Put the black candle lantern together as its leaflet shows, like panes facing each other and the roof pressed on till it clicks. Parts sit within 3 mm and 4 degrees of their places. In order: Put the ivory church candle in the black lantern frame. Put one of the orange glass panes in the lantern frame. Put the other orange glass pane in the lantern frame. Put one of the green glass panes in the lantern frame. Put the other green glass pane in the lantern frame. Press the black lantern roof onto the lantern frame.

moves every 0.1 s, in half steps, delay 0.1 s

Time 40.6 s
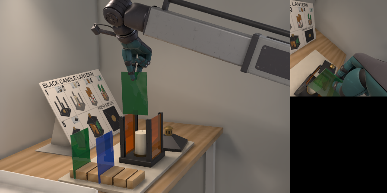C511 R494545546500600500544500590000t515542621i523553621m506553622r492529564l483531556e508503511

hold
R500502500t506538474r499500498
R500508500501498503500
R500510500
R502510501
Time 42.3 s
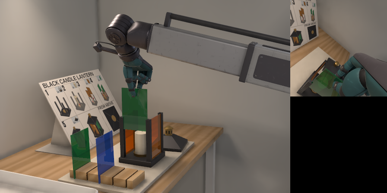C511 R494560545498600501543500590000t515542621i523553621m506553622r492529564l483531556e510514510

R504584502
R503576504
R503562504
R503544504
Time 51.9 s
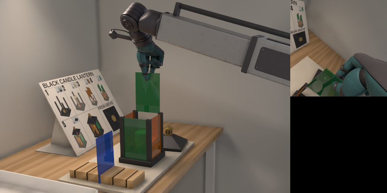C511 R505549568501600503543497590000t515542621i523553621m506553622r492529564l483531556e517507529

hold
R500522500
R500544500502500501500
R500568500503500499500
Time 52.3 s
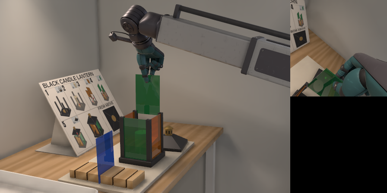C511 R505552567501600503543497590000t515542621i523553621m506553622r492529564l483531556e517508529

R500582500503500499500
R500588500
R502588501
R502576501
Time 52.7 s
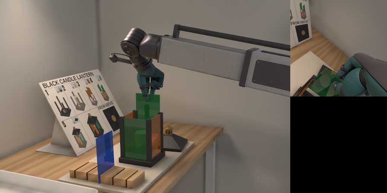C511 R505569567501600504543496590000t515542621i523553621m506553622r492529564l483531556e518523527

R500562500
R500542500
R502528501
R502514501
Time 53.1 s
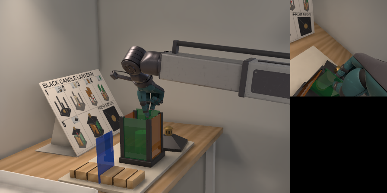C511 R505581567501600504543496590000t515542621i523553621m506553622r492529564l483531556e518535527

hold
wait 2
R502502501t502521490i498490496m499489494r500500499
Rt500501500i499500500m500501500r500500501l500500501
Rt500499500i500501500r499500500l499500500
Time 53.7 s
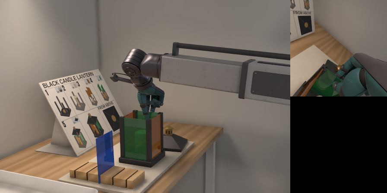C511 R505583567501600504543496590000t515542621i523554621m506553622r492529564l483531556e518536527

Rr500500499l500500499
R499498502t500500499m500500499r500500499l501500500
R499494502t500499499i500501500m500501499l501500500
R500482500t500495499i500504501m500505499r500500501l500500501
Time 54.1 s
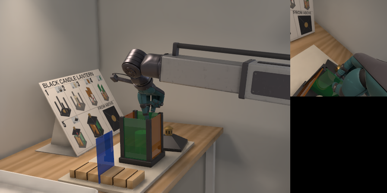C511 R505583567501600504543496590001t515539621i523556621m506555623r492529564l483531556e518536527

R502466501t500490500i500511502m500509500r500501507l500499505
R501446503t500489501i501513502m500511501r500501506l500500510
R503434506t500489501i501513501m500511501l500500506
R520440526t500489501i501512500m500511501r499501507l500501505
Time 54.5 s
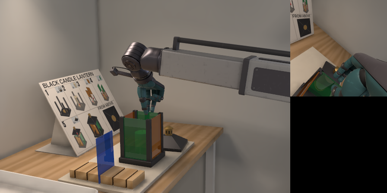C511 R505576567501600504543496590019t515531621i523565623m506564622r492530570l483530561e518530527

R539456550498498499500t500489501i500511500m500511500r499501506
R554478569497496501500t500489500i500511500m500511500
R559496576497496501500i500507500r500501503l500501505
R561518577497496501500i500503500l500501505
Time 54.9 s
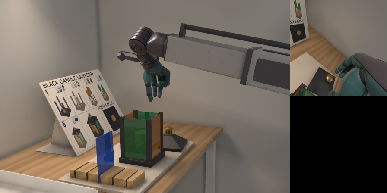C511 R512566576501600503541497591046t515518622i524580623m506578623r491531576l482531566e525522535

R556536570497494501500i500499500
R538562547i500499500
R519580524498496499500
R504584509498496499500
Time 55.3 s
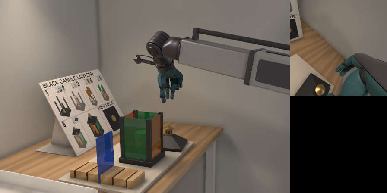C511 R523573590500600501538499592053t515514622i524582623m506582623r491531579l482532570e536528547

R501572503
R500550500
R500532500499500502500
R501516503
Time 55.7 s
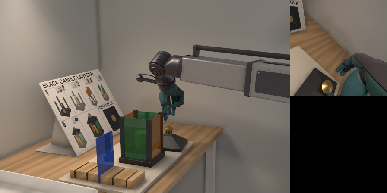C511 R524589590501600500536500593053t515514622i524582623m506582623r491531579l482532570e537540548

R501506503
hold
hold
R501514503t500503500i500498500m500496500
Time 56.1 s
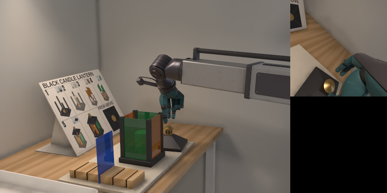C511 R524591591500600500536500593053t515514622i524582623m506582623r491531579l482532570e537542548

R500532504t500504500i500497500m500495500
R500546504m500495500
R501552503i500497500m500495500
R502544501t500501500i500497500m500495500
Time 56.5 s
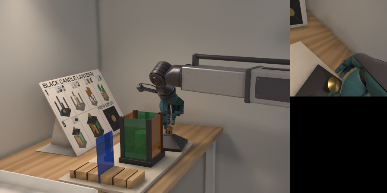C511 R524598591500600500536500593045t515517622i524579623m506576623r491531579l482532570e537547549

R502530501t500501500i500496500m500495500
R499514502t500502500i500494500m500494500
Rt500503500i500493500m500495500
Rt500504500i500493500m500494500
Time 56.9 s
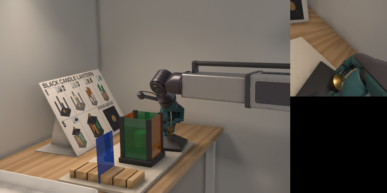C511 R524603591500600500536500593038t515519622i524574623m506570623r491531579l482532570e537553549

Rt500504500i500493500m500494500
Rt500504500i500493500m500494500
Rt500504500i500493499m500494500
Rt500505500i500498500m500500499
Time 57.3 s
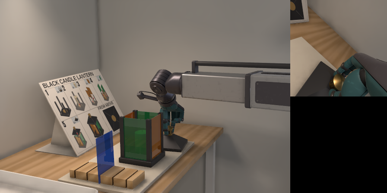C511 R524603591500600500536500593026t515523622i524565623m506563623r491531579l482532570e537553549

R500500500t500501500i500498500m500498499
Rt501511497i499494499m500494497r500499497l500500499
Rt502520493i498488497m500488495r500499496l501499497
Rt502519494m500490496r500499496l501499496
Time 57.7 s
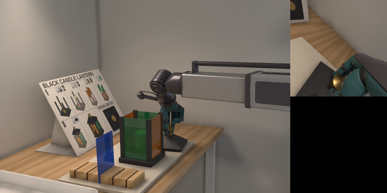C511 R524603591500600500536500593023t515525622i524563623m506562623r491531578l482532569e537553549

Rt502520494m499489497r500499496l502499496
Rr500499496l502500496
Rm499490496r500499496l501500496
R500498500r500499496l501499496
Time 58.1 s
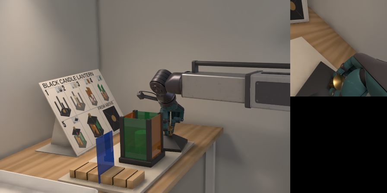C511 R524603591500600499536501593021t515525622i524561622m506560623r492530573l484531564e537553549

R500484500r500499496l500499496
R499464502t502521493r500499496l500500497
R499436502t501522493r500499496
R501418503m500490496r500499496l500501498
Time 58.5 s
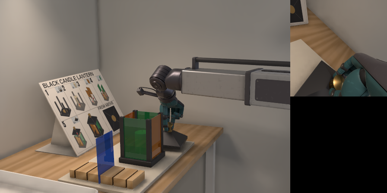C511 R524598591500600500536500593021t516525622i524561622m506560623r492529569l484530559e537550549

R502408501t501525491i498491498m500489495r500500496
R500408500t502527489i498489497m499487494
R499408502t502529489i498488497r500500497
R499410502t502528489r500500497
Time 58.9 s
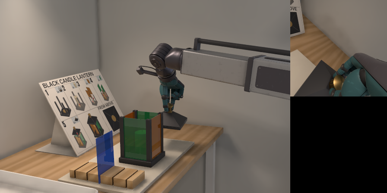C511 R524579591500600500536500593020t515525622i523561623m506560623r492528566l483531557e537534549

R499410502
R497412496r500501498
R480426474500504500500
R458446446500506500500
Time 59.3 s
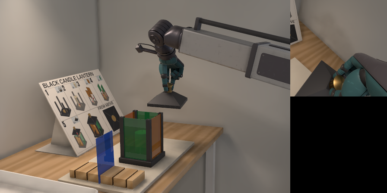C511 R523560590500600500537500593020t515525622i523560622m505560623r492529565l483531556e536518549

R441470426501510498500
R439490418501512498500
R436500415500512500500
R438502416497510501500
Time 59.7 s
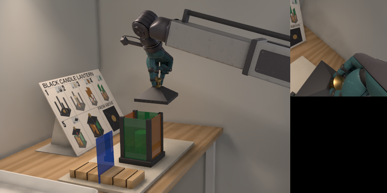C511 R511555574500600501544499590020t515525622i523560622m505560623r492529564l483531556e525511537

R442508425498508499500
R453516439498506499500
R469522459
R485522481499502502500
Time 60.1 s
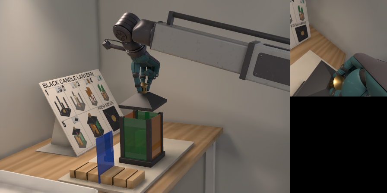C511 R500557559500600500548500587020t515525622i523560622m505560623r492529564l483531556e513513524

R495514493
hold
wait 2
R501500503498500499500
R503506504496498500500
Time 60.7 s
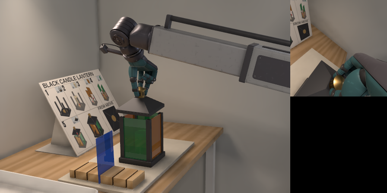C511 R499560557500600500549500587020t515525622i523560622m505560623r492529564l483531556e511516521

R504510505493498501500
R504510505493500501500
R503510504493500501500
R503510504
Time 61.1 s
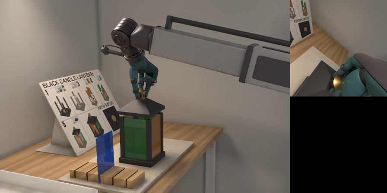C511 R499562557500600496548503587020t515525622i523560622m505560623r492529564l483531556e512516523

R503510504
R502510501498500499500
R502508501
R501510503
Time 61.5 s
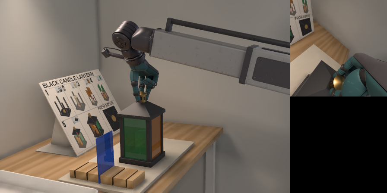C511 R500564557500600494548505587020t515525622i523560622m505560623r492529564l483531556e512518524

R501510503
R499510502
R501512503
R501516503t502529488i499490497m501489495
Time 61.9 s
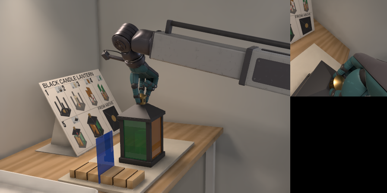C511 R500566557500600494548506587020t515524622i523560622m505560622r492529564l483531556e512519524

R501520503
R499524502
R499526502t503529490i498489497m499488495
R498500504
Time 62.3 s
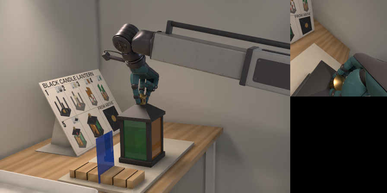C511 R500567557500600494548506587020t515524621i524559622m506559622r492529564l483531556e512520525

hold
hold
hold
hold
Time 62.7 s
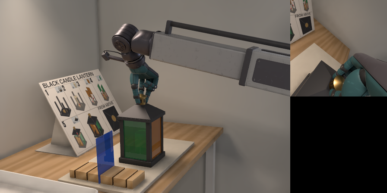C511 R500566558500600493548506587020t515524622i524558622m505559622r492529564l483531556e512520525

hold
R500504500t502518495i498494498m500492497
R500506500t500503500i500499500m500499500r500500499l500500501
Rt500499500i500501500m500501500r500500499l500500499
Rr499500500l501500500
R500502500t500500499i500501500m500501499r499500500l501500500
R500500500t500499500i500501500m500501500r500500501l500500501
R501498503t500496500i500504501m500504500r501500500
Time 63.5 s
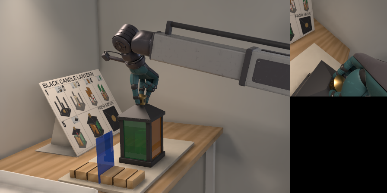C511 R500567557500600494548506587024t515521622i524560622m505561622r492529565l483531556e512520525

R501494503t500495500i500513501m500512500r500500503l500500506
R501484503t500494500i499517500m500515500l500500505
R500474500t500493500i499515500m501514501r499502509l500501507
R499460502t500491500i500511499m501511500l500500504
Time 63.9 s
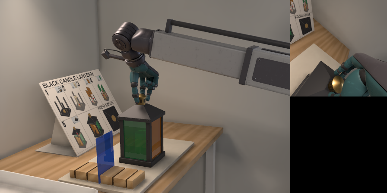C511 R500564557500600494548506587043t515516622i524575624m505574622r492529568l483531561e512519525

R502444501t500492500i500508499m501509500r499502506l500500506
R507430499t500496500r500501504l500501506
R512422495t501500500r500501503l500501506
R520428488t500502500l500501502
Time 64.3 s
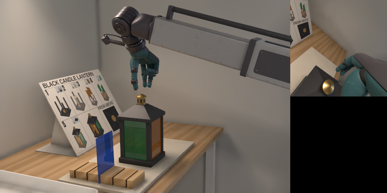C511 R501552557500600494548506587061t515508622i524584623m507584622r491531577l482531568e512509524

R526440484t500502500l500501502
R525458486
R518472491t500501500
R509486496
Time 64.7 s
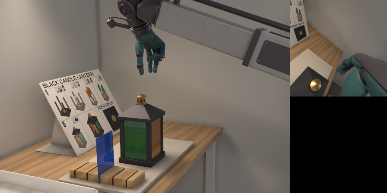C511 R505540554500600494548506587059t515510622i524585623m507585622r491532578l482532570e516498522

Rl500500501
hold
hold
hold
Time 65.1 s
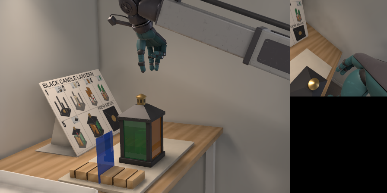C511 R506539553500600494548506587059t515511622i524585623m507585622r491532578l482532570e517496521

hold
hold
hold
hold
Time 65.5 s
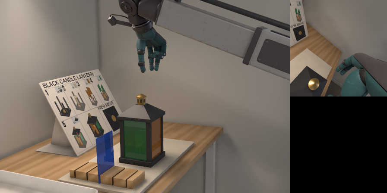C511 R506539553500600494548506587059t515511622i524585623m507585622r491532578l482532570e517496521

done
